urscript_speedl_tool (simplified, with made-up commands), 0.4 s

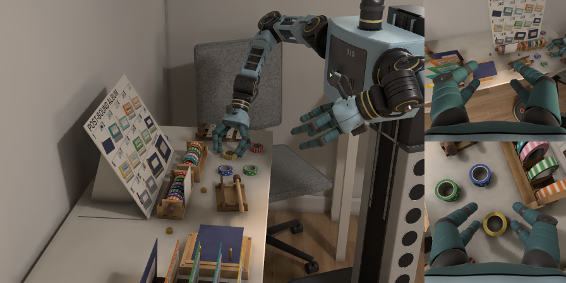R 50 784 1648, -26 80 -55, -91 0 43, 57, tips 19 -36 131, 19 36 131, -19 36 131, -19 -36 131. L 202 497 1138, -79 53 32, 37 0 93, 56, tips 19 36 131, 19 -36 131, -19 -36 131, -19 36 131. Base. Camera 814, 0 42 91, 100 0 0

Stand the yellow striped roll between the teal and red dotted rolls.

right: speedl(in_tool([-0.002, 0.000, 0.003, 0.00, 0.00, 0.00]), a=5)
right: rq_move(130)
right: set_thumb([0.000, 0.006, 0.000])
right: set_index([0.000, -0.007, 0.000])
right: set_middle([0.000, -0.008, 0.000])
right: set_ring([0.000, 0.008, 0.000])
left: speedl(in_tool([0.000, 0.000, 0.000, 0.00, 0.00, 0.00]), a=5)
left: rq_move(125)
left: set_thumb([0.000, 0.000, 0.000])
left: set_index([0.000, 0.000, 0.000])
left: set_middle([0.000, 0.000, 0.000])
left: set_ring([0.000, 0.000, 0.000])
set_base([0.000, 0.000, 0.000])
